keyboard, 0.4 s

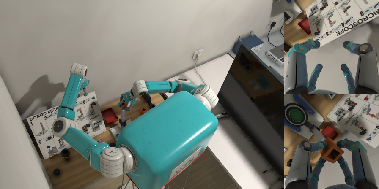R -7 1379 987, -41 90 11, -46 -31 83, 34, tips 0 -24 122, 24 0 123, 0 24 122, -23 0 123. L -252 1257 993, -10 97 24, -70 10 -70, 67, tips 0 40 123, 40 0 123, 0 -40 123, -40 0 123. Base. Camera 2414, 6 79 61, 100 -8 0

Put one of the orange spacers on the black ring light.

R> a1 f12 k1 l3 x15
